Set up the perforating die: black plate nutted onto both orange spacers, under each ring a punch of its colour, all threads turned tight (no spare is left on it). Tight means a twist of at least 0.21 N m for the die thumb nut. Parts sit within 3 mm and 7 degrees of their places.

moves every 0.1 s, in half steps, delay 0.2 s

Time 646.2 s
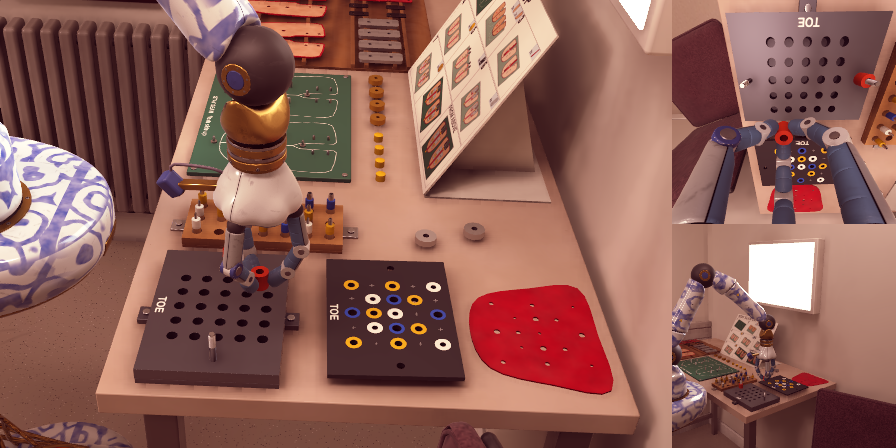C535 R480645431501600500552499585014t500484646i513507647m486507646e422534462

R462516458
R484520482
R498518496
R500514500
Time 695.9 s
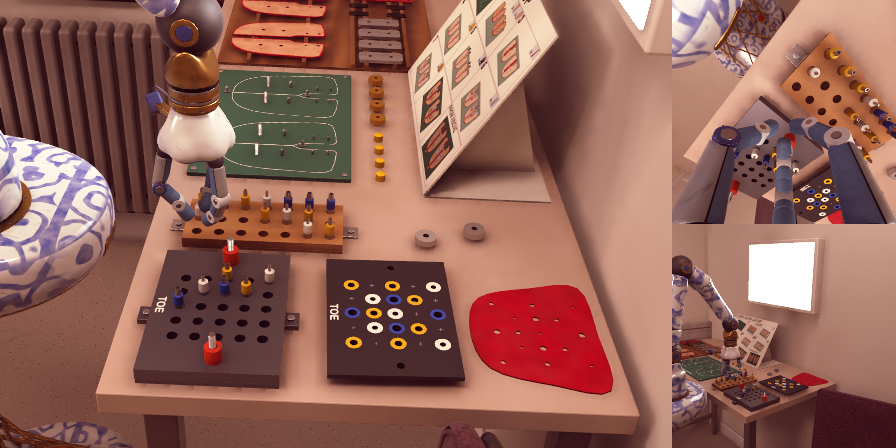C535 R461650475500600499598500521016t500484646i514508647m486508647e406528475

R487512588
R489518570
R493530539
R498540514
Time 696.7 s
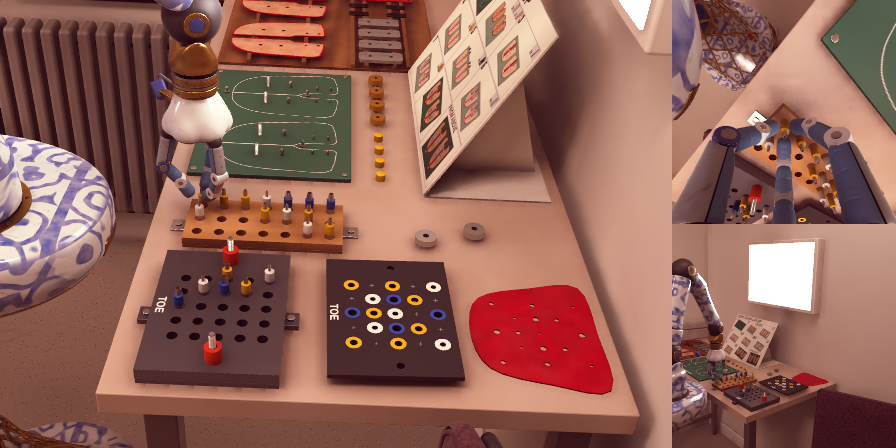C535 R458660498500600500598500521016t500484646i514508647m486508647e412530484

hold
hold
hold
R500502500t500504501i495498500m504498500
R502502500
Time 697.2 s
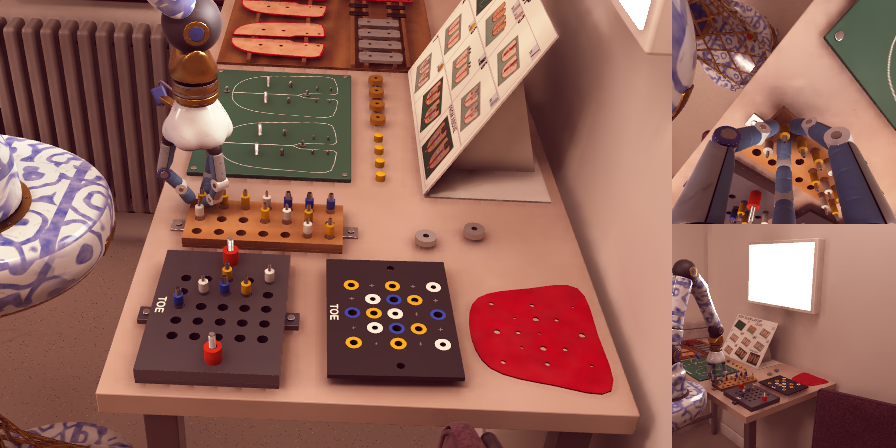C535 R458661498500600500598500521016t500484646i514508647m486508647e414531485

Rt500504500i495498500m504498500
Rt500506500i499499500m501500500
R500498498t500503498i495497497m504498497
R500492498t500506497i491495495m508495495
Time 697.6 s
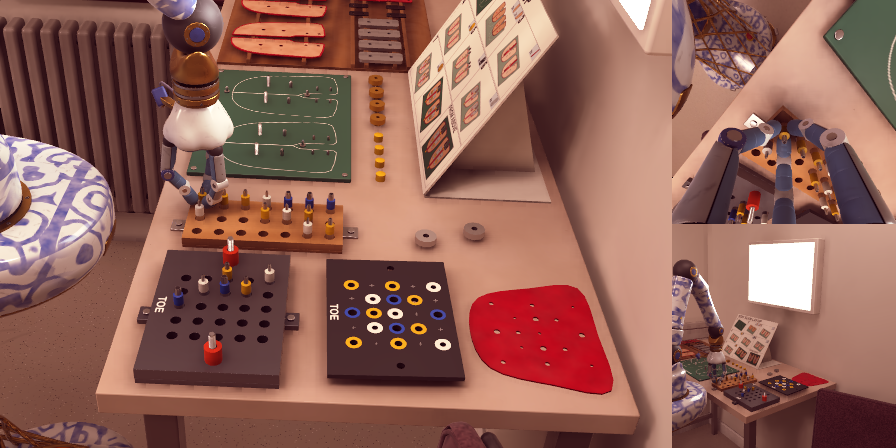C535 R458662498500600500598500521010t500488647i511506648m489507647e414531485

R500464500t500508495i487492492m513492493
R499436496500502500500i488493493m512493494
R498440472500512500500
R501462443500522500500
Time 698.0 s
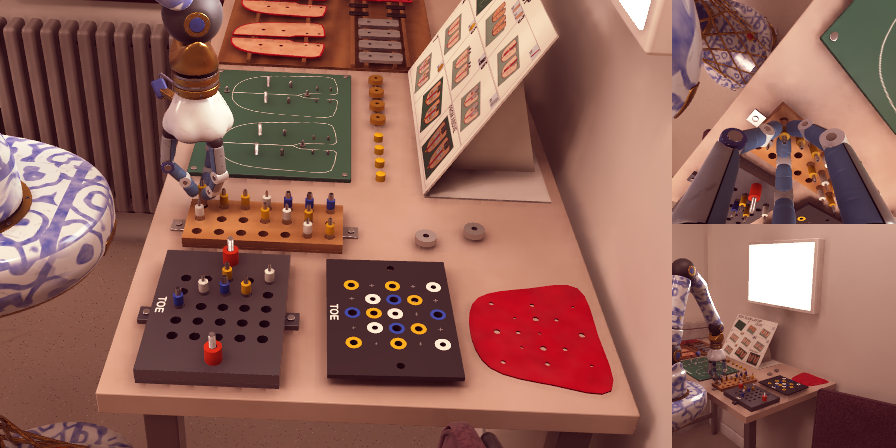C535 R458657498500600500598500521007t500489647i510506647m490506646e411530483

R500480425500526500500
R499488415500528500500
R501494411498530500500
R501498411498530502500
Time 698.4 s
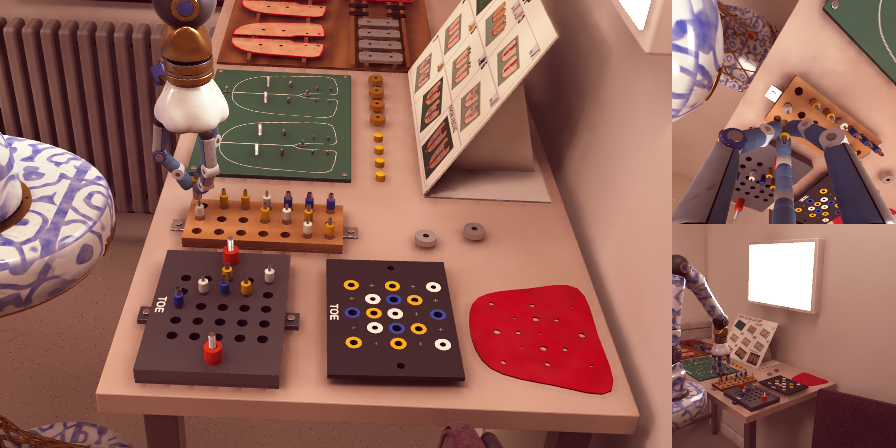C535 R458649485501600501600499505007t500489647i510505647m490506646e402527477

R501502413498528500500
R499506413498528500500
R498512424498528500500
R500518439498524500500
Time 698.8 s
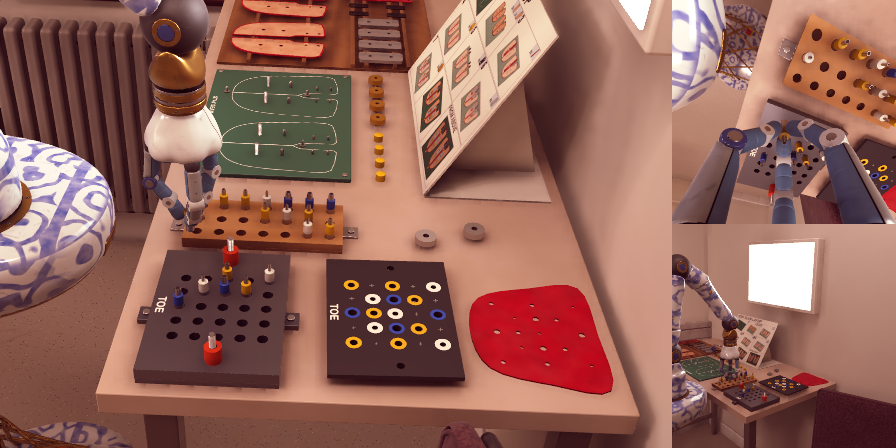C535 R458649466500600501599500484007t500489647i510505647m490506646e401527473

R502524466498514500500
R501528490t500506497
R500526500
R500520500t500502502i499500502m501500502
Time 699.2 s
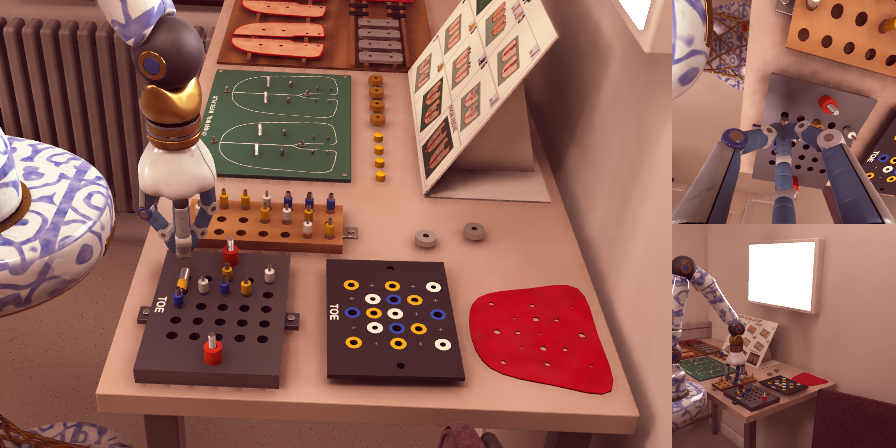C535 R458653456500600500595500470000t500492645i506503644m494503645e406528472

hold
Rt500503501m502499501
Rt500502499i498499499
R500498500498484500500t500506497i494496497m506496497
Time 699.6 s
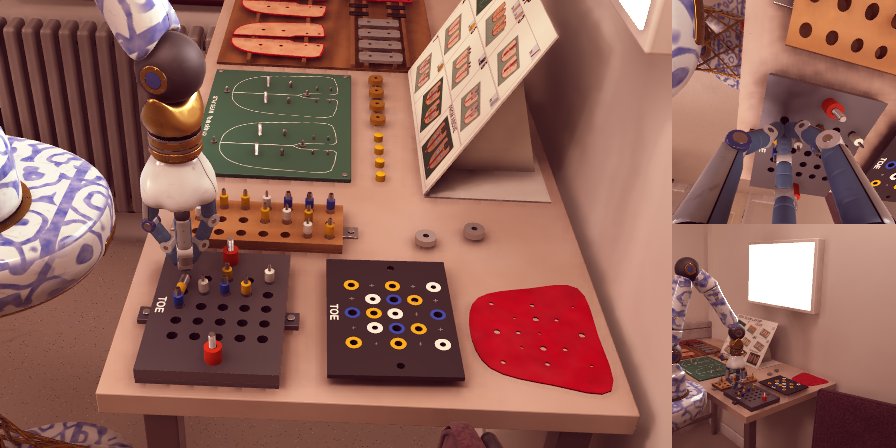C535 R458656456500600500595500470000t500492648i507504647m493505647e410529472

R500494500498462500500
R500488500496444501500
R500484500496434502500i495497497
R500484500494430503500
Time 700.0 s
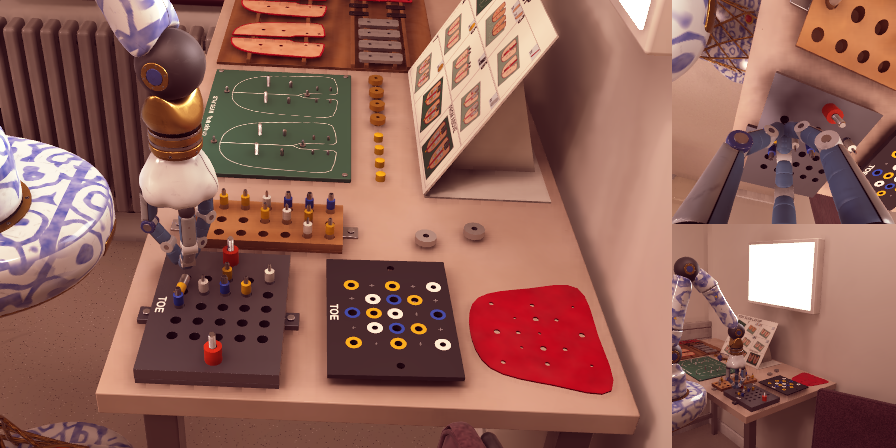C535 R458655456500600499599500488000t500493647i507504647m493504647e410529472

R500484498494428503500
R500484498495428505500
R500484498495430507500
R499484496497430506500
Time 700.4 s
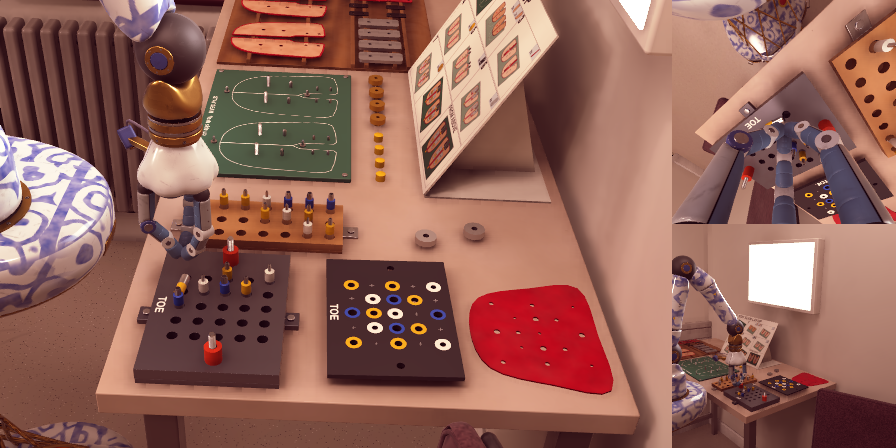C535 R458652455500600495592502540000t500493647i507504647m493504647e406528472

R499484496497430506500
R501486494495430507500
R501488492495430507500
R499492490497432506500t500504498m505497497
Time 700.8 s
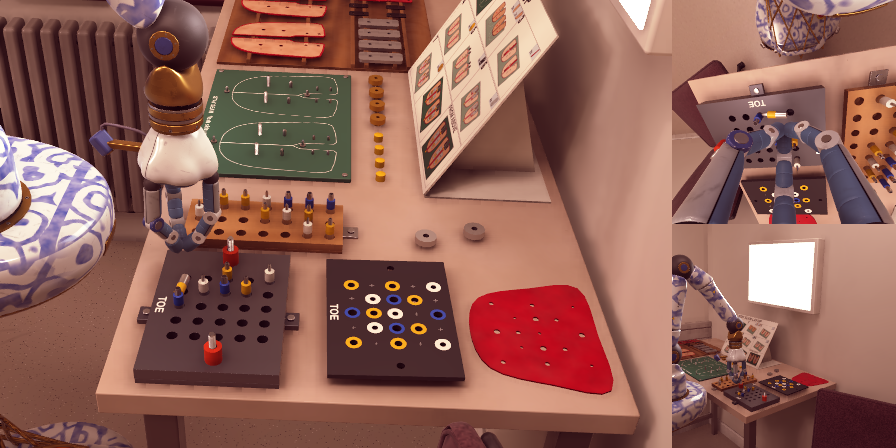C535 R458649454499600491559508580000t500493647i507504647m493504647e403527471

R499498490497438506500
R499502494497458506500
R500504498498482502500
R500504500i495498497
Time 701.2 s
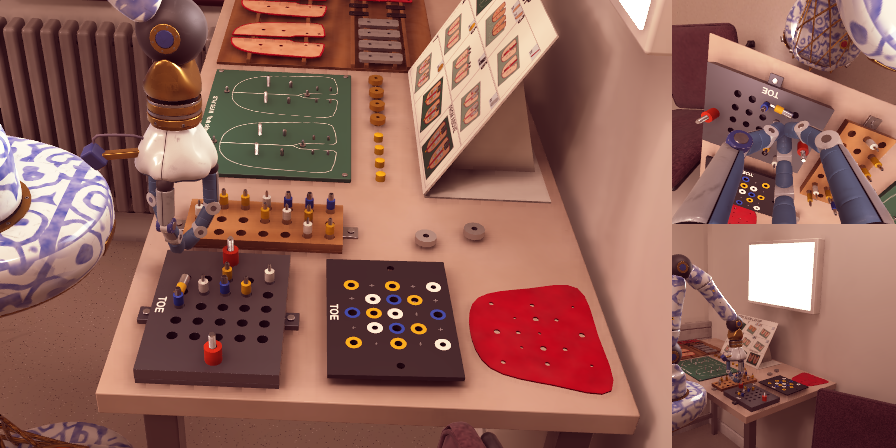C535 R457647452499599488516512598000t500493647i507504647m494504647e402527471

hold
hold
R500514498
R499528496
